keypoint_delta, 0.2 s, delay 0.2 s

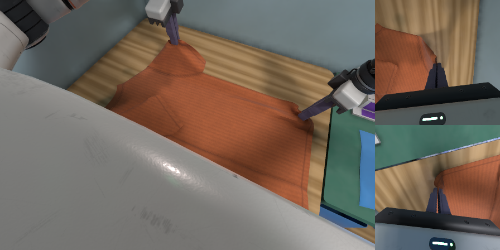R 365 458 301, -17 98 13, -74 -4 -67, 5. L -42 375 552, 11 96 24, 39 -26 88, 3. Base. Head 29 60. Camera 1308, 0 87 50, 100 0 0

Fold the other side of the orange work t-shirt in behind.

R505494487484496511483496499 L488467472495504487498500494 B500500500
